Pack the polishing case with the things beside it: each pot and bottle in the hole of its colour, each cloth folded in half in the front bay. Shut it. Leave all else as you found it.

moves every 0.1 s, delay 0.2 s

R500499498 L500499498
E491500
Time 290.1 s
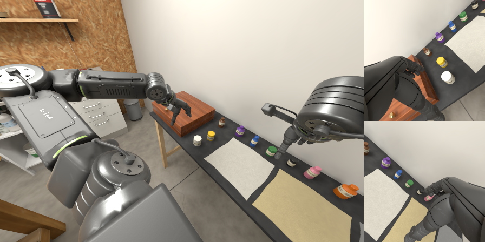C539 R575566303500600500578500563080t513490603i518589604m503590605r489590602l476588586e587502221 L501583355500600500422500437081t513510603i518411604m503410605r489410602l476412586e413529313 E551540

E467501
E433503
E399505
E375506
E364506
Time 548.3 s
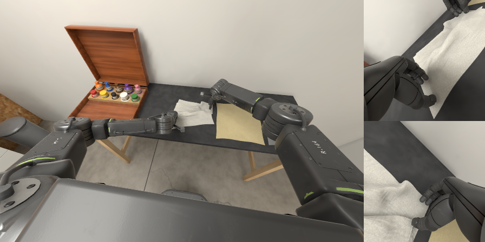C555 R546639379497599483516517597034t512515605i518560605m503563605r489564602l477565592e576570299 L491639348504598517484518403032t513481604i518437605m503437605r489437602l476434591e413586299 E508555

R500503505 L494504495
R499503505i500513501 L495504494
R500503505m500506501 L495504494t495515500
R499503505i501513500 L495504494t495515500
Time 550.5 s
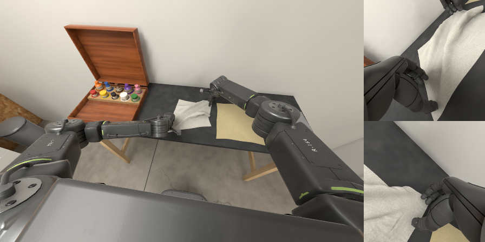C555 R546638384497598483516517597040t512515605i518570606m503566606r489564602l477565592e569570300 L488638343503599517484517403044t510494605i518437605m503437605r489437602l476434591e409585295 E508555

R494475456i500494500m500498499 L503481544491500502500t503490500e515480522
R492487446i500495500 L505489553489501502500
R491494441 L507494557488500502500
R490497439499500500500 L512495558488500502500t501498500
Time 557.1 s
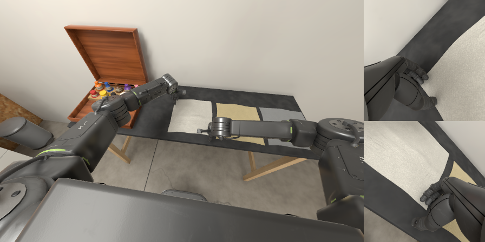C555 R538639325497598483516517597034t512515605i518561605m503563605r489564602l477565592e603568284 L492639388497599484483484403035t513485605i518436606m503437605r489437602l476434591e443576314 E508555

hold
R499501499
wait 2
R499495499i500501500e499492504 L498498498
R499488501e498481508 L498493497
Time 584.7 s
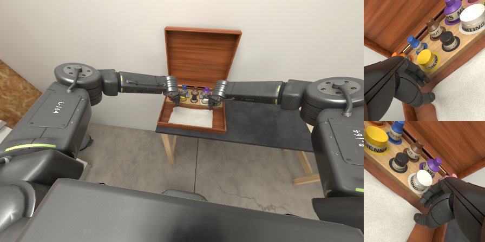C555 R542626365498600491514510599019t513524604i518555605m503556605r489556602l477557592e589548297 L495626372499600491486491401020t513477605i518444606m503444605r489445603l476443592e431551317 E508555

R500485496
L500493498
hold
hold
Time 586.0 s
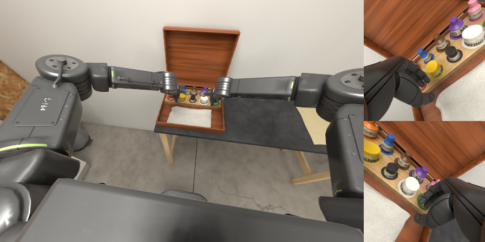C555 R543617364500600500514500599019t513524604i518555605m503556605r489556602l477557592e593542295 L495617371500600500486500401020t513477605i518444606m503444605r489445603l476443592e428546316 E508555

B501461499
B500456499
B500451500
B501447500
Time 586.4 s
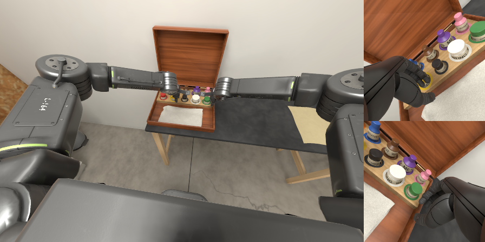C555 R543617364499600500514500599019t513524604i518555605m503556605r489556602l477557592e593542295 L495617371500600500486500401020t513477605i518444606m503444605r489445603l476443592e428546316 E508555

B501443499
B501439499
B501435500
B501432500
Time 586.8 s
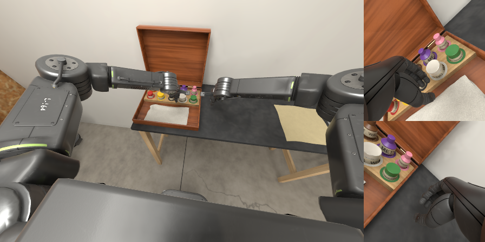C555 R543617364499600500514500599019t513524604i518555605m503556605r489556602l477557592e592542295 L495617371500600500486500401020t513477605i518444606m503444605r489445603l476443592e428546316 E508555

B501430499
B501429499
B501427500
B501425500
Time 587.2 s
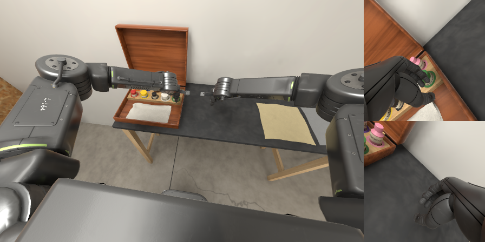C555 R542617364499600500514500599019t513524604i518555605m503556605r489556602l477557592e592542295 L495617371500600500486500401020t513477605i518444606m503444605r489445603l476443592e428546316 E508555

B501424499
B501424499
B501425499
B501426500
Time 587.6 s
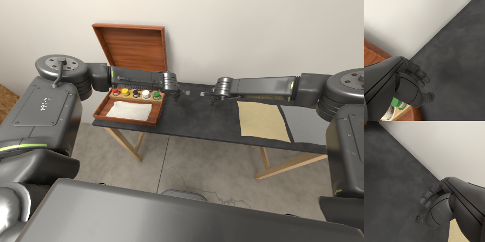C555 R542617364499600500514500599019t513524604i518555605m503556605r489556602l477557592e592542295 L495617371500600500486500401020t513477605i518444606m503444605r489445603l476443592e428546316 E508555

R499499499 B501427500
B501428500
B501430499
B501433499
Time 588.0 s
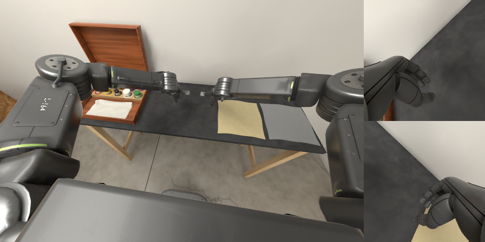C555 R542617364499600500514500599019t513524604i518555605m503556605r489556602l477557592e592542295 L495617371500600500486500401020t513477605i518444606m503444605r489445603l476443592e427546316 E508555

B501436499
B500439500
B500443500
B501447500
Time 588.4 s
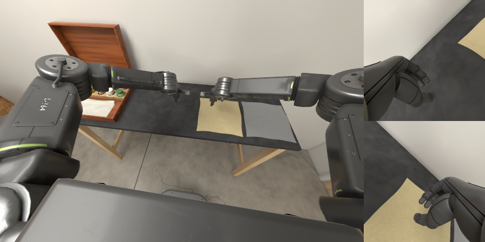C555 R542617364499600500514500599019t513524604i518555605m503556605r489556602l477557592e591542295 L495617371500600500486500401020t513477605i518444606m503444605r489445603l476443592e427546316 E508555

B501452499
B501456499
B500461500
B500467500
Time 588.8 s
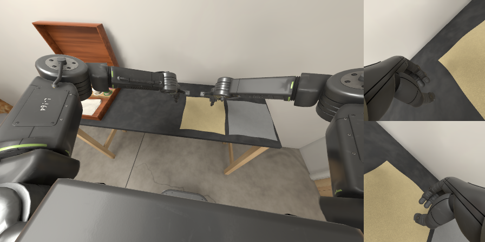C555 R542617364499600500514500599019t513524604i518555605m503556605r489556602l477557592e591542295 L495617371500600500486500401020t513477605i518444606m503444605r489445603l476443592e427546316 E508555

B500472500
B501478500
B501483500
B500490500
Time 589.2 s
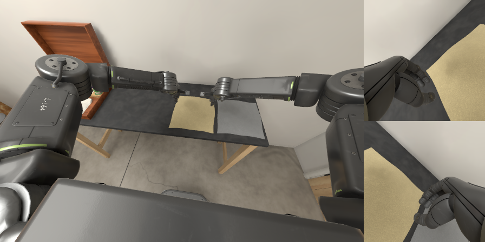C555 R542617364499600500514500599019t513524604i518555605m503556605r489556602l477557592e591542295 L495617371500600500486500401020t513477605i518444606m503444605r489445603l476443592e427546316 E508555

hold
hold
hold
hold
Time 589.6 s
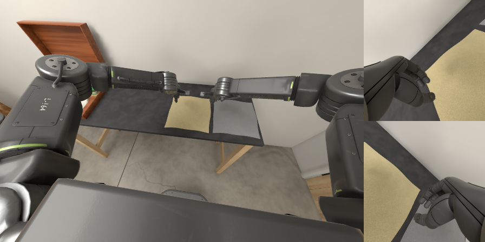C555 R542617364499600500514500599019t513524604i518555605m503556605r489556602l477557592e591542295 L494617371500600500486500401020t513477605i518444606m503444605r489445603l476443592e426546316 E508555

hold
hold
hold
hold
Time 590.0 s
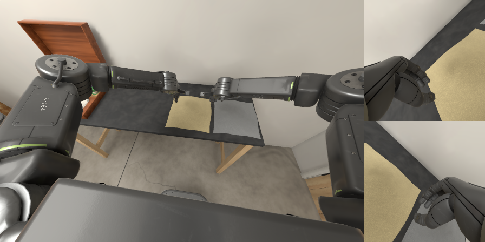C555 R542617364499600500514500599019t513524604i518555605m503556605r489556602l477557592e592542295 L495617371500600500486500401020t513477605i518444606m503444605r489445603l476443592e428546316 E508555

hold
R499502499t500494500i500506500m500505500r500505500l500506500 L499502499t500505500i500496500m500496500r500495500l500495500
R499507499t500488500i500511500m500511500r500511500l500511500 L498507499t500510500i500490500m500490500r500490500l500490500
R497515498t500485500i500514500m500514500r500512500l500514500 L495514500t500514500i500486500m500486500r500489500l500488500
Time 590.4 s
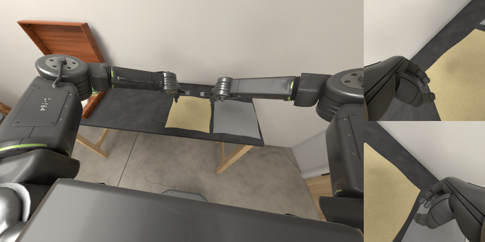C555 R542617364499600500514500599019t513524604i518555605m503556605r489556602l477557592e592542295 L495617371500600500486500401020t513477605i518444606m503444605r489445603l476443592e427546316 E508555

R496522498500501500500r500510500 L493522500500501500500t500511500r500489499l501492500
R495527498 L491527500l501496500
R494529498t500498500 L491529500l500497500
R495530498501501499500 L491530500500501500500r500499500
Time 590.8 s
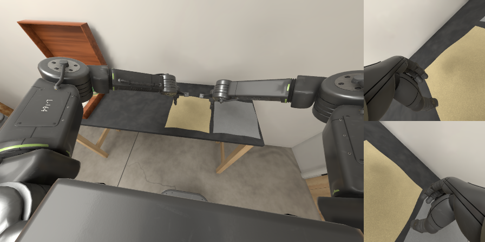C555 R542621364499600500514500599047t513510604i518569605m503569605r489568602l477572592e591544296 L494621371500600500486500401046t513489605i518431606m503431605r489433602l476431592e427548316 E508555

R496529498 L491529500e503516500
R497528498 L493528500e504515500
R498525498 L496525499e505514500
R499519498 L498519499e505512500
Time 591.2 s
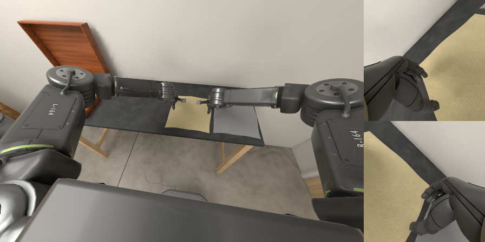C555 R540630364500600500515500599050t513508604i518570605m503571605r489571602l477573592e588550297 L491630371500600500485500401050t513492605i518430606m503430605r489429602l476428592e427553315 E508555

R499513498 L499513499e503509499
L500508499e502505499
R500503499 L500503499e504503501
hold
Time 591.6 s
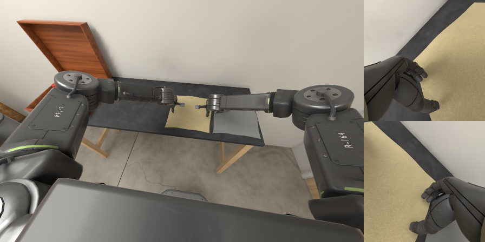C555 R540637364500600500515500599050t513508604i518570605m503571605r489571602l477573592e586555297 L490637372500600500484500401050t513492605i518430606m503430605r489429602l476428592e428557315 E508555

hold
hold
hold
hold
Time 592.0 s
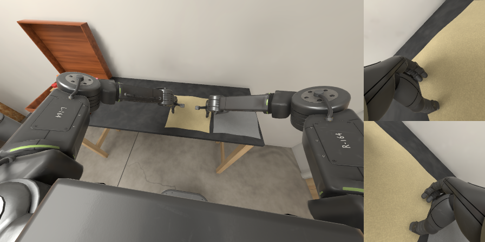C555 R540638364500600500515500599050t513508604i518570605m503571605r489571602l477573592e586555298 L490638372500600500485500401050t513492605i518430606m503430605r489429602l476428592e428557315 E508555

R500500498 L500500499
R500502499 L500502499
R500503499 L500503499
R500503499 L500504498
R500503499 L500504498
R500503498 L500504498
R500504498 L500504499
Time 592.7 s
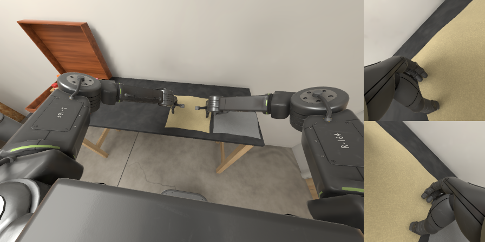C555 R540639364500600500515500599050t513508604i518570605m503571605r489571602l477573592e586556298 L490639372500600500485500401050t513492605i518430606m503430605r489429602l476428592e428558315 E508555

R500504499 Li500499499
R500505499
hold
R500504499 L500503499
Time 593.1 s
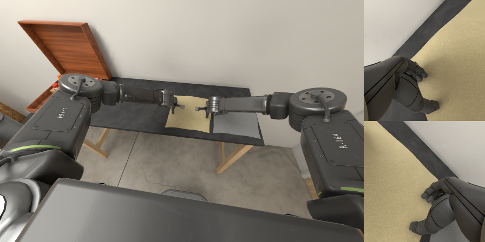C555 R540640364500600501515499599050t513508604i518570605m503571605r489571602l477573592e585557298 L490640372500600500485500401050t513492605i518430606m503429605r489429602l476428592e429559316 E508555

hold
Rm500499501
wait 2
R500503499t500507500i500494500m500495500r500494500l500495500 Lt500495500i500507501m500505501r500506500l500505500
Rt500512500i500489500m500489500r500489500l500490500 Lt500489500i500512501m500511501r500511500l500510500
Rt500513500i500489500m500488500r500489500l500489500 Lt500488500i500512500m500512500r500511500l500511500
Rt501504500i499500500m500499500r500497500l500497500 L500503498t500491500i500506500m500500499r500505500l500503500
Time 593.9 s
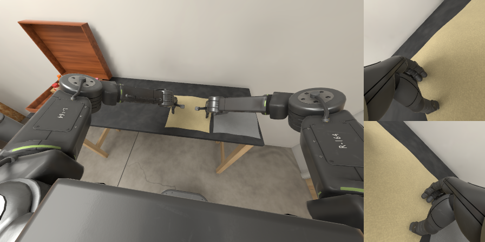C555 R540640364500600501515499599050t512508604i518569605m503571605r489570602l477571592e585557298 L490639372500600500485500401050t513492605i518430605m503429605r489430602l477429592e429559316 E508555

Rt501509499i500499499m501498499r500498500l500498500 Li500503499r500503500l500503500
R501503498t501514498i500496499m501496499l500498500 Lt500498499i500502499m501502499r500503500l500503500
Rr500498500 Lt501495499i500506499m500505500
R501502500 Lt501491498i500506499m500506500
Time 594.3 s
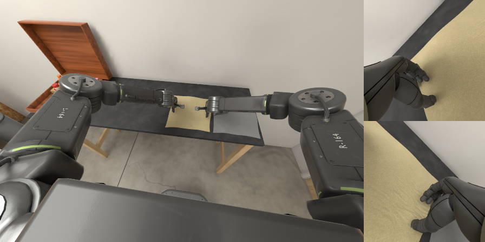C555 R540639364500600501515499599039t512513604i517562605m503567605r489561602l477563592e585557298 L490639372500600500484500401033t512481605i518440606m503431605r489440602l476438592e429559316 E508555

Rt501511498i500497500m500496500r500497500l500498500
R501503500i500497500m500495500r500497500l500497500 Lt501493498i500504499m500506499r500502500l501502500
Rt501508499i500497500r500497500 Lt500496499i500503500m500506500r500503500l501503500
Rt500505500i500497500m500496500r500497500l500497500
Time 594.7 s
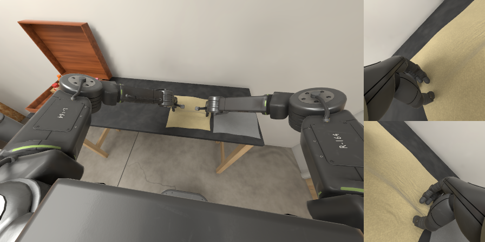C555 R540640364500600500515500599027t513521604i518556604m504564605r489558602l477560592e585556298 L490640372500600500484500401021t513474603i518447604m503434605r489443602l476441592e429559316 E508555

Rm500496500r500497500 L499503497i500502500
R500502498t500504499i500496499m500495500r500497500l500497500 Lt500498500m500506500r500501500l500502500
Rt500502500i500498500r500497500l500497500 L499503498t500499500r500501500
R500503498t499500500 Lt500502501r500502500
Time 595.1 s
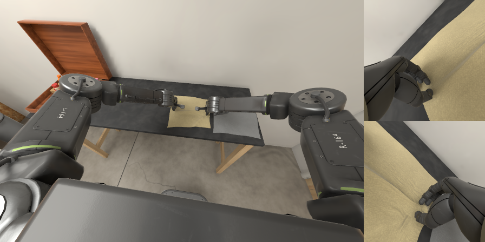C555 R540640364500600501515499599017t514527603i518554605m504562605r489555602l477556592e585557298 L490640372500600501484501401015t513470602i518450604m503434605r489446602l477444592e429559316 E508555

Rt499498501i500501501r500498500 Lt500504501i500499501l500501500
Rt499497501l500499500 Lt500505501i500498501m500505500
Rt499497501i500501500l500499500 Lt500504501
Rr500499500l500499500 Lt499504501
Rt500498500 Li500499500
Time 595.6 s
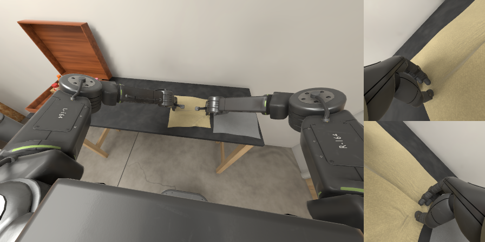C555 R540640364500600501515499599017t513527604i518552605m504561605r489551602l477553592e585557298 L490640372500600501484501401018t513472603i518449605m503435605r489448602l477446592e429559315 E508555

Rt500497500
Ri500501500 Lt500502500i500499500
hold
Lm500504500
hold
Lt500502500i500498500r500498500l500499500
L500502497t500507501i500491501m500500501r500491501l499492501
L500500497t500513501i500484501m500496500r500486501l500487500
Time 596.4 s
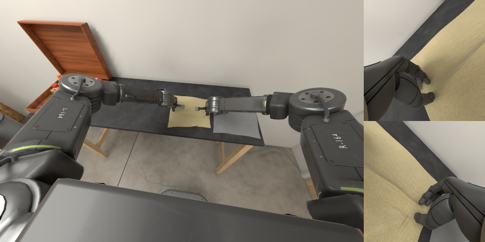C555 R540640364500600501515499599020t513525603i518553605m504561605r489550602l477552592e585557298 L490639372500600501484501401022t513476604i518448605m503435605r489448602l477446592e429559315 E508555

L499497497t500514500i500484500m500495500r500484500l500485500
L499495497t500513500i500486500m500495500l501489499
L500493498499500500500i500490499m500496500
L500492498t500502500i500498500m500499500l500498499
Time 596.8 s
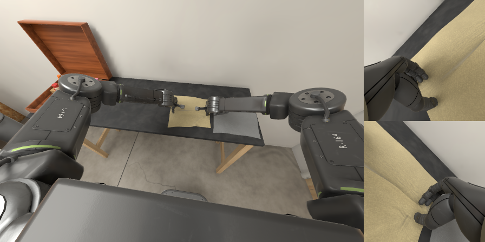C555 R540639364500600501515499599020t513524603i518554605m504561605r489550602l477552592e585557298 L490639372500600500484500401044t513489604i518433605m503431605r489432603l477431593e428559315 E508555

Rt500499501 Li500501500
L500496499
Lt500499500i500501500
Li500501500
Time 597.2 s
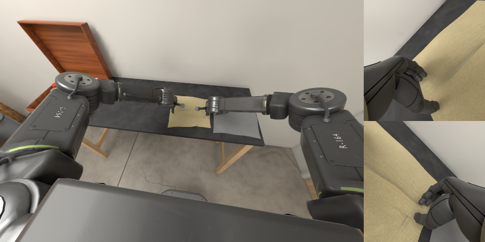C555 R540639364500600501515499599020t513525604i518553605m504561605r489550602l477552592e585557298 L490637371500600499484499401052t513493604i518428605m503429605r489429602l477427592e428557315 E508555

L500499499
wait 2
Rt500502500i500498500m500496500
Rt500506498i500496499m500495499
R500503497501500500500t501508498i500495499
Rt501508498m500494499r500499500l500499500
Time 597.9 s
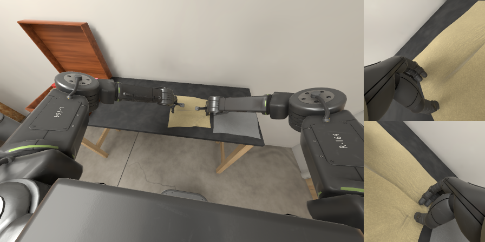C555 R540639364500600501515499599018t513525604i518553605m504559605r489550602l477552592e585556298 L490637371500600499484499401051t513492604i518429605m503429605r489429602l477427592e428557315 E508555

hold
R500502497501500500500i500499500
Ri500498500r500499500l500499500
R500503497t500502499m500494499
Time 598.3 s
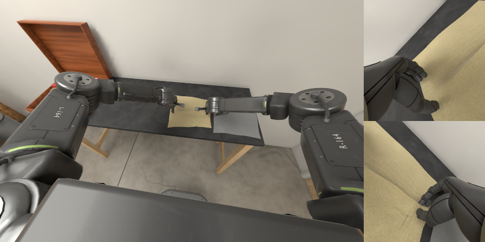C555 R540640364500600502515498599008t514533602i518549604m504558605r489550602l477552592e586557297 L490637371500600499484499401051t513492604i518429605m503429605r489429602l477427592e427557315 E508555

Rr500499500l500499500
Rr500499500l500499500
hold
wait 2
Rt500502500
